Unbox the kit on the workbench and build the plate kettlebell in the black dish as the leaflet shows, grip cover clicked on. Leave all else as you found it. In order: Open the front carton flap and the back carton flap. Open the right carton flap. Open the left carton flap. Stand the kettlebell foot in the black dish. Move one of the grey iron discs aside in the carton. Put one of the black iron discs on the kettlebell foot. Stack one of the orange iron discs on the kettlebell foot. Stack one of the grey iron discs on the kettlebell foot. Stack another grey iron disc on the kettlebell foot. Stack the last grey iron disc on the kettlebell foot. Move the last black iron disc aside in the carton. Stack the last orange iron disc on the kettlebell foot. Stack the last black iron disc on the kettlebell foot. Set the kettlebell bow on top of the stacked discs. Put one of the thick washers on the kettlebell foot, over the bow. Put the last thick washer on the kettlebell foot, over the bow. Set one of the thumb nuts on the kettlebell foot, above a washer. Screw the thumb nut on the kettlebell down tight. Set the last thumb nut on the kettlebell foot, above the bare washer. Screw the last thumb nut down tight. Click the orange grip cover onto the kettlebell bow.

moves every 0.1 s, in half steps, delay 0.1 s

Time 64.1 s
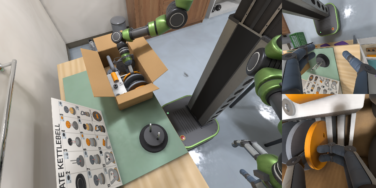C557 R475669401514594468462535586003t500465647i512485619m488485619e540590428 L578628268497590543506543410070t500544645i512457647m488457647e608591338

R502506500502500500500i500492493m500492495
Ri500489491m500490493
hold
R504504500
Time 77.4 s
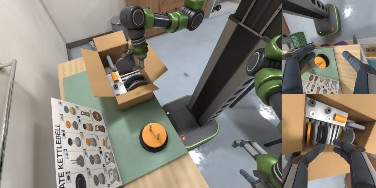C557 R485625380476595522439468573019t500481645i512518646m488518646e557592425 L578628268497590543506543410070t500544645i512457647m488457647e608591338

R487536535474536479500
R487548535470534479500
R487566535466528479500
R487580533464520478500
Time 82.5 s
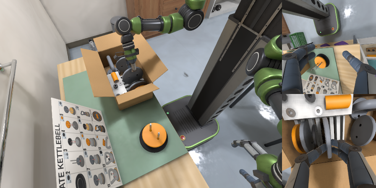C557 R480645392496599510460489591005t500488644i512511646m488511646e558592426 L577628268497590543506543410070t500544645i512457647m488457647e608591339

R502508500t500508497i500493498m500493498
R500528500496500500500t500499500i500501500m500501500
R500550502492500497500t500498500i500502500m500502500
R500570502490500495500t500497500i500503500m500503500
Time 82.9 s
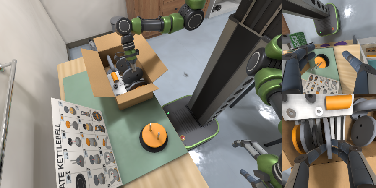C557 R480646392496600509460490591009t500487644i512513647m488512647e558592426 L578628268497590543506543410070t500544645i512457647m488457647e608591339

R498570504490500495500
R500550502492500497500i500502500m500502500
Rt500499500
hold
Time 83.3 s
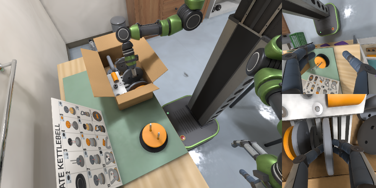C557 R479657392499600504460496592014t500484644i512515646m488515647e557592426 L577628268497590543506543410070t500544645i512457647m488457647e608591338

hold
Ri500501500m500502500
Rt500499501i500502500
hold
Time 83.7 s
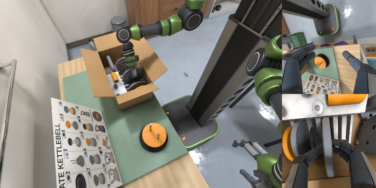C557 R479657392498600503460496592015t500484644i512516646m488516647e557592426 L578628268497590543506543410070t500544645i512457647m488457647e608591339

Rt500499501m500501500
R500500502t500499500
Rt500499500
hold
R502500500
R502500500
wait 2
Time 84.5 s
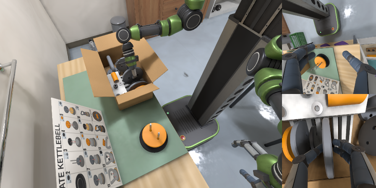C557 R479658392498600503460496592018t500482645i512517647m488517647e556592426 L578628268497590543506543410070t500544645i512457647m488457647e608591338

Rt500504500i500495500m500495500
R502500502
Rt500504500i500495500m500495500
Rt500504500i500495500m500495500
Rt500499500i500495500m500495500
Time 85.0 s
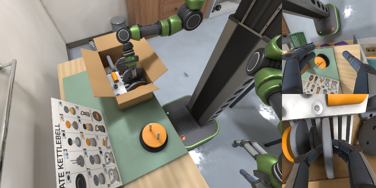C557 R479658392498600503460496592010t500485645i512512647m488512647e557592426 L578628268497590543506543410070t500544645i512457647m488457647e608591338

Rt500501500i500499500m500499500
Rt500513495i500491496m500491496
Rt500525487i500483491m500483491
Rt500532480i500476486m500476486
Ri500476487m500476487
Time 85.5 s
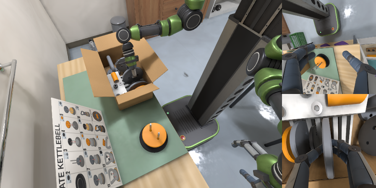C557 R479658392498600503460496592006t500487645i512510646m488510647e556592426 L578628268497590543506543410070t500544645i512457647m488457647e608591338

Rt500530482
hold
R502498500
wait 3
R500464500502500500500
R500430500506498503500
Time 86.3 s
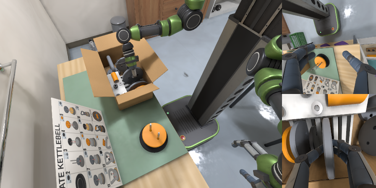C557 R479658392498600504460496592005t500488644i512510646m488510646e557592426 L578628268497590543506543410070t500544645i512457647m488457647e608591339

R498398496517496510500
R501378492529492515500
R503382488536486520500
R504392484540482522500
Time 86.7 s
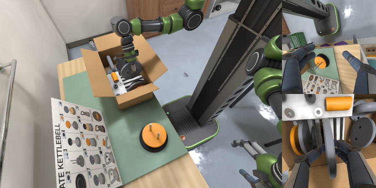C557 R479644392493599514458485589005t500488644i512510646m488510646e558592426 L577628268497590543506543410070t500544645i512457647m488457647e608591339

R506410478538478524500
R509424473536476524500
R511438467532472525500
R514448463528468525500t500529483m500475486
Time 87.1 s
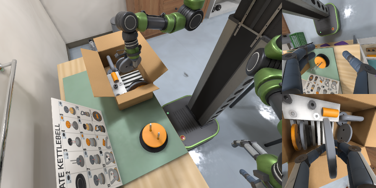C557 R479630389477592532451460578005t500488644i512510646m488510646e557592425 L577628268497590543506543410070t500544645i512457647m488457647e608591339

R518456462526466525500
R518460462526464525500
R520462458524464524500
R520464456524464524500
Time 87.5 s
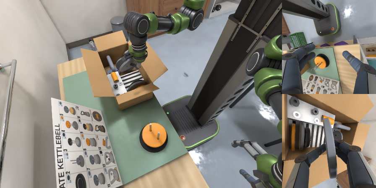C557 R481624383458582539444442560005t500488644i512510646m488510646e557592425 L578628268497590543506543410070t500544645i512457647m488457647e608591339

R523468450520462524500
R527472446520462526500
R530476441516460526500
R532480437514460525500
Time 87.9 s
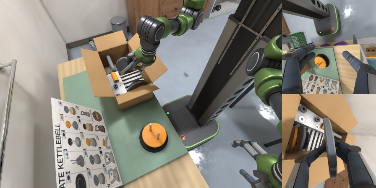C557 R483619374439570537443428540005t500487644i512510646m488510646e558592426 L577628268497590543506543410070t500544645i512457647m488457647e608591339

R535486431512458525500
R537490427510458525500
R538494423507458527500
R538494421505456527500
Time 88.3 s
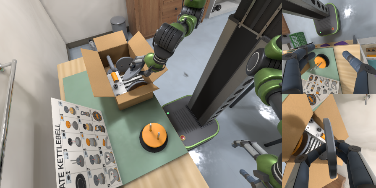C557 R488618363422558525447418522005t500487644i512510646m488510646e559592427 L578628268497590543506543410070t500544645i512457647m488457647e608591339

R540496420504456524500
R540498420504456524500
R540500420504456524500
R540504422504456524500
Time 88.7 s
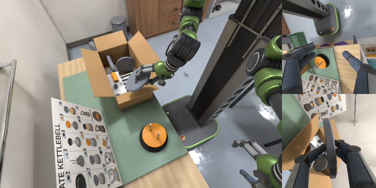C557 R494618349411545506455411507005t500487644i512510646m488509646e560592428 L578628268497590543506543410070t500544645i512457647m488457647e608591339

R540508422501456526500
R540514424499456526500
R537522425497456526500
R537530425495458526500
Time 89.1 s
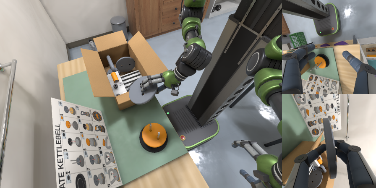C557 R499620335407532484468405497005t500487644i512510646m488509646e559592428 L578628268497590543506543410070t500544645i512457647m488457647e608591339

R535538427491458527500
R535544427489458527500
R533550429489458527500
R533556431490458525500
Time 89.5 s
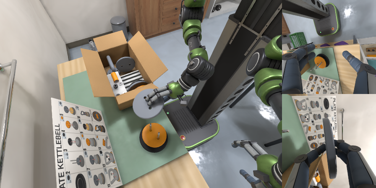C557 R505626322410517461484401495005t500487644i512509646m488509646e559592428 L578628268497590543506543410070t500544645i512457647m488457647e608591339

R530570437490460523500
R528582442490464519500
R522590458491472513500
R515586471493480507500
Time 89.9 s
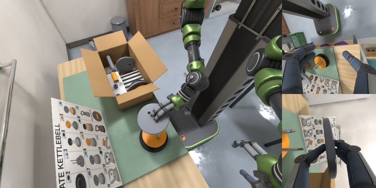C557 R510638310419503442497400498005t500487644i512509646m488509646e559592425 L578628268497590543506543410070t500544645i512457647m488457647e608591339

R509560487
R502532496
R500508502500498500500
R500498504
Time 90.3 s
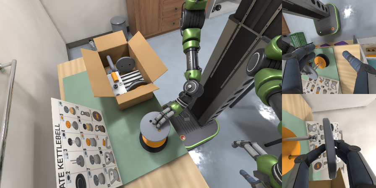C557 R511649307423500436499400500005t500487644i512509646m488509646e559592420 L578628268497590543506543410070t500544645i512457647m488457647e608591339

hold
hold
R500504502493500511500
R502514500486498519500
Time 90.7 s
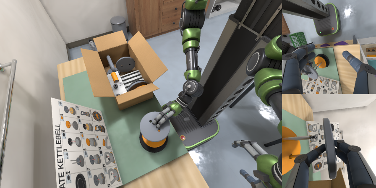C557 R511649307423501436499400500005t500487644i512509646m488509646e559592420 L578628268497590543506543410070t500544645i512457647m488457647e608591339

R504522500486496519500
R506522499
R504522502
R502520502
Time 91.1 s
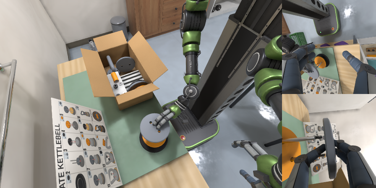C557 R511653307424490435508401506005t500487644i512509646m488509646e559591416 L578628268497590543506543410070t500544645i512457647m488457647e608591339

R502526502500500502500
R502534502
R500536502
R500534502
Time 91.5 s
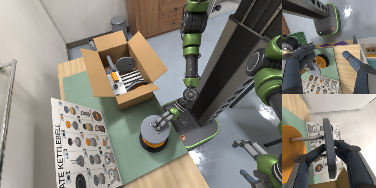C557 R512658307425489435509401506005t500487644i512509646m488509646e558591411 L578628268497590543506543410070t500544645i512457647m488457647e608591339

R500522502
hold
hold
hold
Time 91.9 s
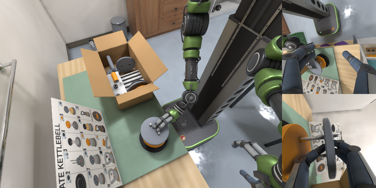C557 R511662307425489435509401506005t500487644i512509646m488509646e558590405 L578628268497590543506543410070t500544645i512457647m488457647e608591339

R502494502
hold
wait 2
R502492502
hold
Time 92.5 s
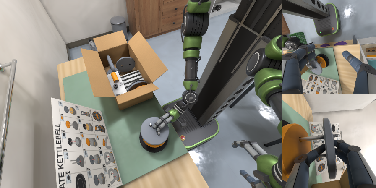C557 R512662307424490435508401506005t500487644i512509646m488509646e558589405 L578628268497590543506543410070t500544645i512457647m488457647e608591339

hold
hold
R503496506507500491500t500523489i500482491m500482491
R503494506516502479500t500508497i500494497m500494497
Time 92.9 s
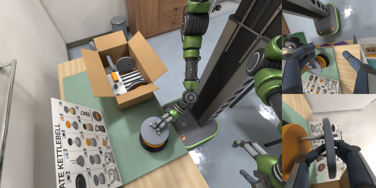C557 R512662307424490435508401506005t500487644i512509646m488509646e558590406 L578628268497590543506543410070t500544645i512457647m488457647e608591339

R505496509523502468500t500499500i500501500m500501500
R507498509528500465500t500499499i500503500m500503500
R511504511530498463500t500500499i500505501m500505501
R519510516530498465500t500503498i500506500m500506500
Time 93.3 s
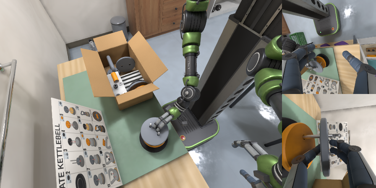C557 R512663308424511436492401493016t500477646i512510646m488510646e558591413 L578628268497590543506543410070t500544645i512457647m488457647e608591339

R532516525525498470500t500502498i500508500m500509500
R545520535518498476500
R556516546512500485500t500505498i500505501m500505501
R563504554t500506498
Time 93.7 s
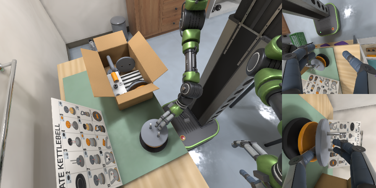C557 R517666312428532438476405479028t500473646i512518646m488518646e558592418 L578628268497590543506543410070t500544645i512457647m488457647e608591338

R565470559t500507498
R561434556500502498500m500501500
R544396546503508494500
R523374536507518489500t500502501
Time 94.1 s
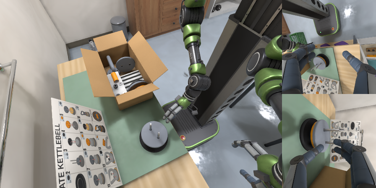C557 R527661320428535440473406478023t500479644i512519647m488520647e559592428 L578628268497590543506543410070t500544645i512457647m488457647e608591338

R501362526512528481500t500500501
R486362523514534477500
R473374530514540475500
R461392544510542475500
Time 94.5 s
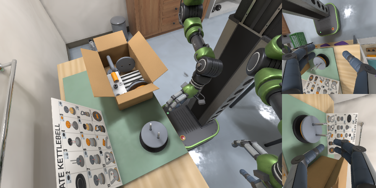C557 R528640325425546453460411477023t500480645i512519647m488520647e559592434 L578628268497590543506543410070t500544645i512457647m488457647e608591338

R450418563508546477500
R440442581504546478500
R433462592502548478500
R430474600500548480500
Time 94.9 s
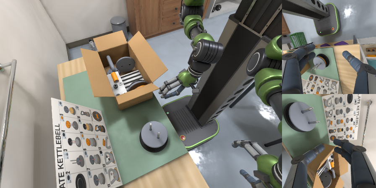C557 R519627335423558473444419485023t500480645i512520647m488520647e559592432 L578628268497590543506543410070t500544645i512457647m488457647e608591338

R428480603500548480500
R427482605498546480500
R427484605498546480500
R430482604498546480500
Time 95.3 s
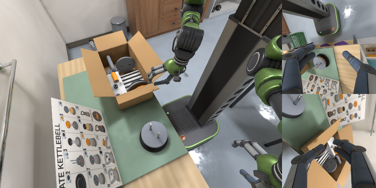C557 R508624352427568493432427502023t500480645i512520647m488520647e562591437 L578628268497590543506543410070t500544645i512457647m488457647e608591338

R430482604500546480500
R428482603500546480500
R428484603498546480500
R428486603496546482500
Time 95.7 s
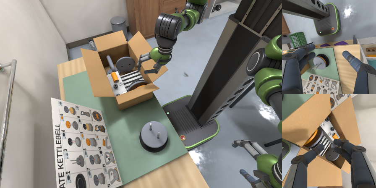C557 R496621370436576510427435521023t500480645i512520647m488520647e565591436 L578628268497590543506543410070t500544645i512457647m488457647e608591338

R432490602491546485500
R436492600489546489500
R442498595485546490500
R447502591485546490500
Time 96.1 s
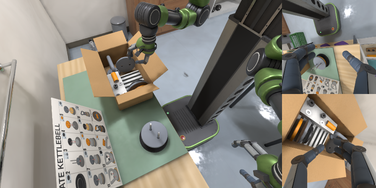C557 R485620386447582521429444543023t500480645i512520647m488520647e566592433 L578628268497590543506543410070t500544645i512457647m488457647e608591338

R451508588483546488500
R456512584481546488500
R458516580479544486500
R462520577479544486500
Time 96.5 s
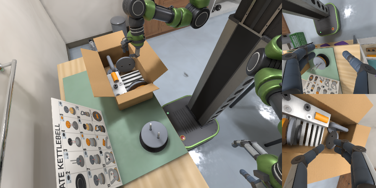C557 R477622400460588524440454565023t500480645i512520647m488520647e565592429 L578628268497590543506543410070t500544645i512457647m488457647e608591338

R465522575477542484500
R469524571477542484500
R469526571475540484500
R471528570475540484500
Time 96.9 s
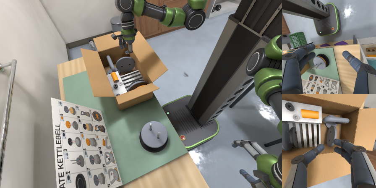C557 R471626412474594520454469583023t500480645i512520647m488520647e560592427 L578628268497590543506543410070t500544645i512457647m488457647e608591338

R471530570474538481500
R471534570474536479500
R474552564470530477500
R476570558466522477500
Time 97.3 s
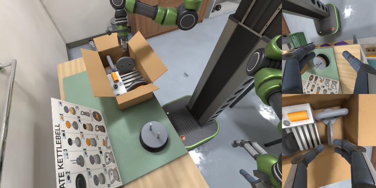C557 R466631423488599510471487595023t500480645i512520647m488520647e553592427 L578628268497590543506543410070t500544645i512457647m488457647e608591338

R484584545462512476500
R489584533464504480500
R494560520475500488500
R499532510
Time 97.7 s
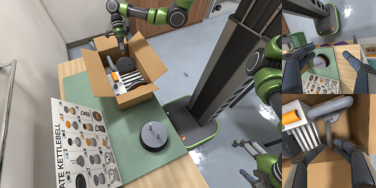C557 R463644430501599490477510597023t500480645i512520647m488520647e543591431 L577628268497590543506543410070t500544645i512457647m488457647e608591338

R502510502
hold
R502498498500500500500
hold
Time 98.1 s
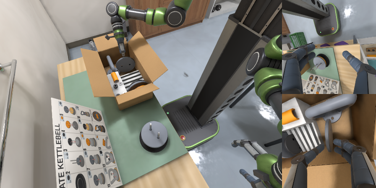C557 R463647430503599487477514596023t500480645i512520647m488520647e541590432 L578628268497590543506543410070t500544645i512457647m488457647e608591339

hold
R502510496512500503500
R505520490523498506500
R510528485535498507500
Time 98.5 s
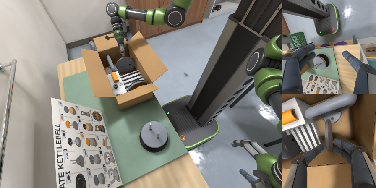C557 R463648430502599489477511597023t500480645i512520647m488520647e541590432 L577628268497590543506543410070t500544645i512457647m488457647e608591339

R510532483537498508500
R507542489527498507500
R505554494512498503500
R502564500500500502500
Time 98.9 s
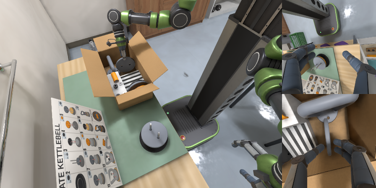C557 R464654428499600508476492597023t500480645i512520647m488520647e546591429 L578628268497590543506543410070t500544645i512457647m488457647e608591339

R502568502494500499500
R502566502492500499500
R502560502492500499500
R502542500
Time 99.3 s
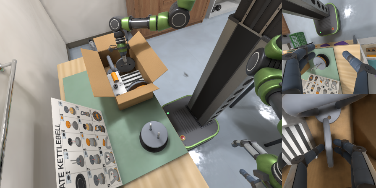C557 R464665428499600505476495597023t500480645i512520647m488520647e544591429 L577628268497590543506543410070t500544645i512457647m488457647e608591338

hold
hold
hold
hold
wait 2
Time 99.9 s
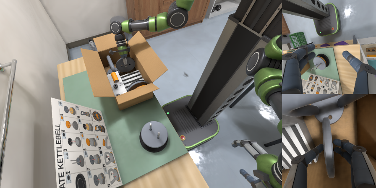C557 R464669428499600503476497597023t500480645i512520647m488520647e543590430 L578628268497590543506543410070t500544645i512457647m488457647e608591339

R502500500
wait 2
Rt500504500i500495500m500495500
hold
Rt500504500i500495500m500495500
Rt500504500i500494500m500495500
Rt500504500i500495500m500495500
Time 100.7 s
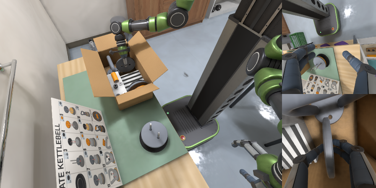C557 R464669428499600503476497597015t500483645i512515647m488516647e543590430 L578628268497590543506543410070t500544645i512457647m488457647e608591339

Rt500504501i500494500m500495500
Rt500502501i500499500m500498500
R502500498t500511495i500490495m500491496
Rt500523487i500481490m500482491
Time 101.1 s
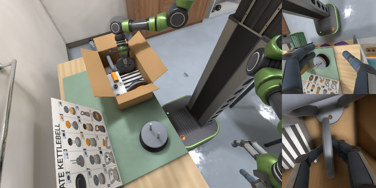C557 R464669428499600503476497597009t500486646i512512648m488512647e543590430 L578628268497590543506543410070t500544645i512457647m488457647e608591339

Rt500530480i500474486m500475487
hold
Rt500528482i500473486m500475487
R502498500t500528483
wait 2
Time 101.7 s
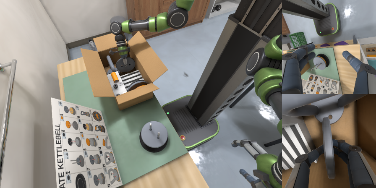C557 R464670428499600504476496597005t500489644i512511646m488511646e543591430 L578628268497590543506543410070t500544645i512457647m488457647e608591339

R502466500
R502432500
R500396500
R500376500506498503500
R502362496518494506500
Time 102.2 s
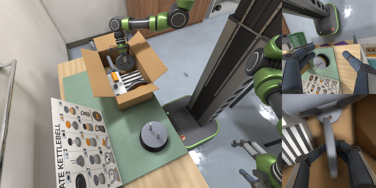C557 R464663428499600503476497597005t500489644i512511647m488512646e544591429 L577627268498590542506543410070t500544645i512457647m488457647e608591339

R501364492529490509500
R502376484537486512500
R504394478541484514500
R509410467541480516500
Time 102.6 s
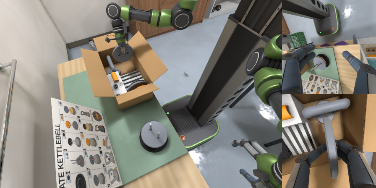C557 R464642428495599516472483595005t500489644i512511647m488511646e548591428 L578627269497590543506543410070t500544645i512457647m488457647e608591339

R514422457538474520500
R521438446532468519500
R526450436528464519500
R529460430524462518500
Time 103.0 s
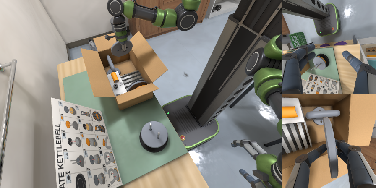C557 R465630422482592535463460584005t500489644i512511647m488511646e553592426 L577628268498590543506543410070t500544645i512457647m488457647e608591339

R529464428524460518500
R531466429522460518500
R531466427522460518500
R534466423522460520500
